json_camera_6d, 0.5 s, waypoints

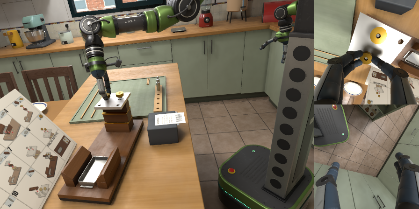R 689 -303 1310, -14 66 74, -58 -66 47, 126, tips 0 -75 146, 12 74 147, -12 74 147. L -196 -40 836, 10 81 57, 15 56 -82, 18, tips 0 19 144, 12 -17 146, -12 -16 145. Base. Camera 1386, -11 -87 -47
{"right": {"position": [0.689, -0.303, 1.310], "rotation": [-0.801, 0.363, -0.476, -0.581, -0.661, 0.475], "gripper": 0.126, "thumb": [0.000, -0.075, 0.146], "index": [0.012, 0.074, 0.147], "middle": [-0.012, 0.074, 0.147]}, "left": {"position": [-0.196, -0.040, 0.836], "rotation": [0.984, -0.167, 0.069, 0.151, 0.555, -0.818], "gripper": 0.018, "thumb": [0.000, 0.019, 0.144], "index": [0.012, -0.017, 0.146], "middle": [-0.012, -0.016, 0.145]}, "base": [0.000, 0.000, 0.000]}

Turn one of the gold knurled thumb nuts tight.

{"right": {"position": [0.689, -0.303, 1.310], "rotation": [-0.801, 0.362, -0.477, -0.581, -0.661, 0.475], "gripper": 0.126, "thumb": [0.000, -0.075, 0.146], "index": [0.012, 0.074, 0.147], "middle": [-0.012, 0.074, 0.147]}, "left": {"position": [-0.197, -0.040, 0.836], "rotation": [0.981, -0.024, -0.190, -0.141, 0.580, -0.802], "gripper": 0.004, "thumb": [0.000, -0.001, 0.135], "index": [0.012, 0.002, 0.138], "middle": [-0.012, 0.000, 0.139]}, "base": [0.000, 0.000, 0.000]}
